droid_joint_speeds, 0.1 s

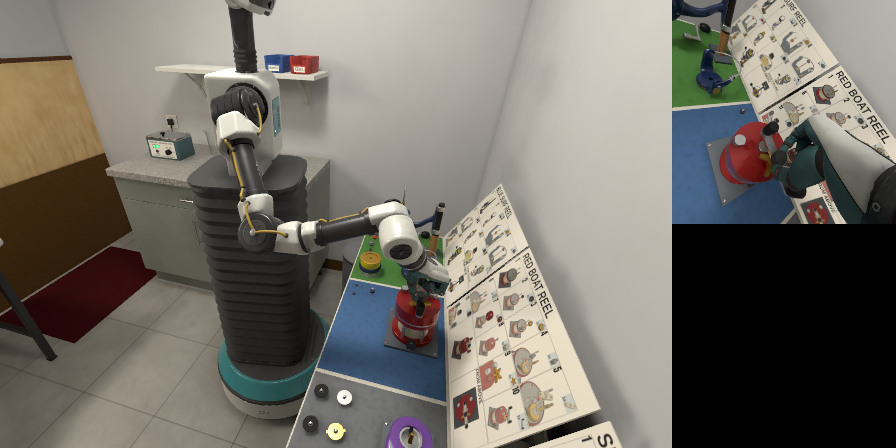R joints 20 39 90 55 -76 -26, 510 -413 170, -1 0 -100, 89 46 -1, 9, tips 14 30 124, 15 64 125, 6 43 72, -10 40 63, -21 39 57. Torso joints 425. Base. Camera 334 -1015 712, -6 86 -51, 100 8 2

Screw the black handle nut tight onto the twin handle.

[-0.17, -0.52, 0.38, -1.77, -0.12, 2.02, 1.00, 0.000, 0.000, 0.000, 0.002, -0.016, 0.000, 0.000, 0.000, -0.013, 0.001, -0.004, -0.013, 0.007, 0.001, -0.013, 0.000, 0.000, 0.000, 0.00]
